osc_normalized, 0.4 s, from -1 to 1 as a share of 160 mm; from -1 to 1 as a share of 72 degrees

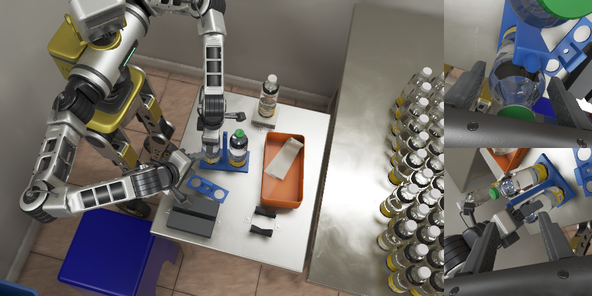R 440 -247 323, 25 67 -70, -25 -66 -71, 47. L 416 -90 166, -6 -2 -100, 28 -96 0, 74. Base. Camera 678 -643 1393, -16 40 -90, 93 37 0

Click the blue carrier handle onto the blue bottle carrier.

[0.005, 0.037, -0.114, -0.102, 0.025, 0.032, 0.28, -0.007, 0.017, 0.452, 0.000, 0.000, 0.000, -0.35, 0.000, 0.000, 0.000]
